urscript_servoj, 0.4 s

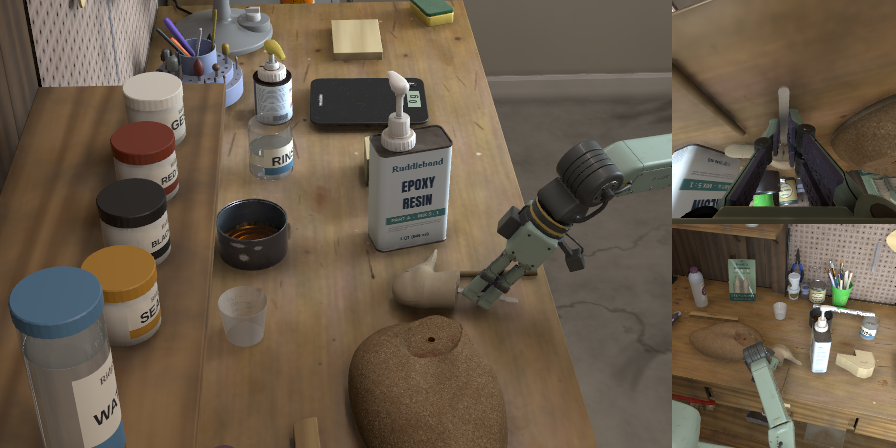R joints 97 90 -71 128 -98 79 -131, 658 -219 931, 53 -6 -85, 26 96 10, 8. Torso joints 610. Base. Camera 952 1031 1980, -5 -80 -59, -100 7 0
servoj([1.6904, 1.5758, -1.2442, 2.2265, -1.7072, 1.3790, -2.2946])
rq_move(237)
set_torso([0.610])
set_base([0.000, 0.000, 0.0000])

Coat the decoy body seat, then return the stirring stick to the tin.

servoj([1.6555, 1.6081, -1.2419, 2.1790, -1.6531, 1.4194, -2.3051])
rq_move(255)
